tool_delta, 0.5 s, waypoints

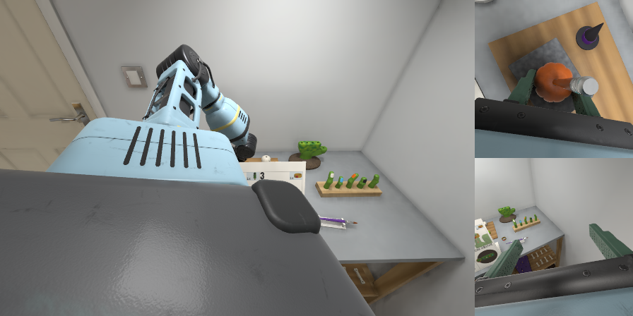R 377 100 -131, 51 31 80, 86 -23 -46, 110. L -52 535 590, -41 86 30, 59 0 81, 57. Head 75 38. Camera 606, 0 62 79, 100 0 0

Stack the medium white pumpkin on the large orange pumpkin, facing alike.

R500500500499500500500 L497499493500499500514 E500500
